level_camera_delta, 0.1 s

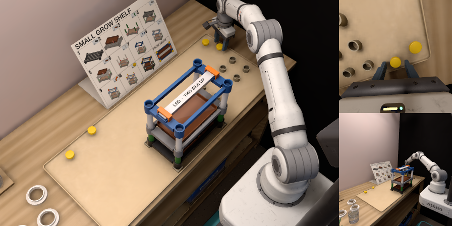R 233 1246 1198, 0 100 0, -51 0 86, 50. Base. Camera 1286, 0 83 55, 100 0 0

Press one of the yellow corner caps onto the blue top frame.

R500508500500500500500
